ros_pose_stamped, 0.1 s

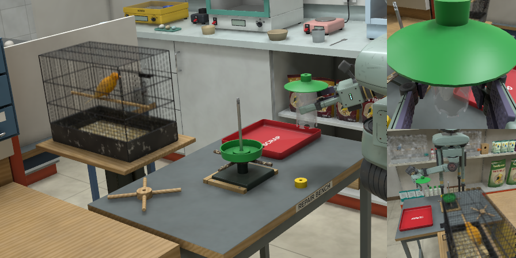R 653 -299 164, 82 49 -30, 51 -86 0, 54. Base. Camera -331 1054 701, 69 -65 -33, -71 -70 -9
pose: {position: {x: 0.6526, y: -0.2985, z: 0.1644}, orientation: {x: -0.777, y: -0.213, z: -0.572, w: 0.157}}
gripper: {position: 0.0544}
base: {forward: 0.0000, left: 0.0000, turn_left: 0.000}

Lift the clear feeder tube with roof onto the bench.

pose: {position: {x: 0.6455, y: -0.3175, z: 0.1064}, orientation: {x: -0.782, y: -0.200, z: -0.572, w: 0.144}}
gripper: {position: 0.0529}
base: {forward: -0.0001, left: 0.0000, turn_left: 0.000}
